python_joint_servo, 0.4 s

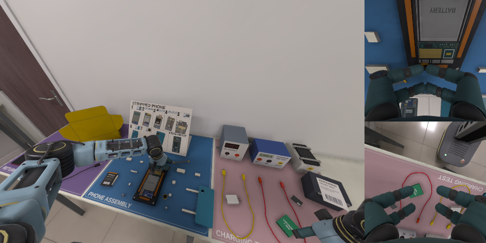R joints 70 99 -87 139 -101 76 112, 299 -339 131, 0 0 -100, -32 95 0, 35, tips 19 -26 110, 19 26 110, -19 26 111, -19 -26 110. L joints 67 52 -92 99 64 -67 -36, 490 233 27, 17 1 -99, -2 100 0, 2, tips 19 8 109, 19 -10 109, -19 -6 108, -19 6 108. Torso joints 781. Base. Camera 137 21 645, 77 20 -61, 25 -97 0
right.servo_j([1.220, 1.733, -1.513, 2.424, -1.755, 1.334, 1.960])
right.gripper.move(0.035)
right.move_thumb(0.019, -0.026, 0.110)
right.move_index(0.019, 0.026, 0.110)
right.move_middle(-0.019, 0.026, 0.111)
right.move_ring(-0.019, -0.026, 0.110)
left.servo_j([1.172, 0.912, -1.609, 1.734, 1.112, -1.162, -0.629])
left.gripper.move(0.002)
left.move_thumb(0.019, 0.008, 0.109)
left.move_index(0.019, -0.010, 0.109)
left.move_middle(-0.019, -0.006, 0.108)
left.move_ring(-0.019, 0.006, 0.108)
torso.move(0.781)
base.move(0.000, 0.000, 0.000)

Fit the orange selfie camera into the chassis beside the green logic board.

right.move_index(0.019, 0.025, 0.111)
right.move_middle(-0.019, 0.026, 0.110)
right.move_ring(-0.019, -0.025, 0.111)
left.servo_j([1.163, 0.908, -1.613, 1.726, 1.102, -1.151, -0.627])
left.gripper.move(0.001)
left.move_thumb(0.019, 0.005, 0.108)
left.move_index(0.019, -0.006, 0.107)
left.move_middle(-0.019, -0.005, 0.106)
left.move_ring(-0.019, 0.004, 0.106)
